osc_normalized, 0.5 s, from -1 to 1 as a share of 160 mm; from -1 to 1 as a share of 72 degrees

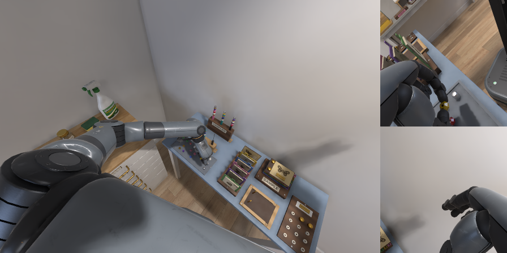R 421 -435 1375, 0 0 -100, 100 0 0, 96, tips 17 -13 122, 29 106 123, 6 107 125, -18 107 121. L 432 82 856, 1 0 -100, 49 87 0, 2, tips 17 -32 107, 25 -58 109, 6 -44 68, -13 -41 60. Base. Head 22 53. Camera 118 28 1572, 56 22 -80, 37 -93 0

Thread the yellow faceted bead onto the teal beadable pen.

[0.000, 0.000, 0.000, 0.000, 0.000, 0.000, -1.00, 0.000, 0.000, 0.000, 0.000, 0.000, 0.000, 0.000, 0.000, 0.000, 0.000, 0.000, 0.000, 0.309, 0.079, 0.287, -0.001, -0.002, 0.288, 0.99, 0.000, 0.000, 0.000, 0.000, 0.000, 0.000, 0.000, 0.000, 0.000, 0.000, 0.000, 0.000, 0.000, 0.000, 0.000, 0.000, 0.000]
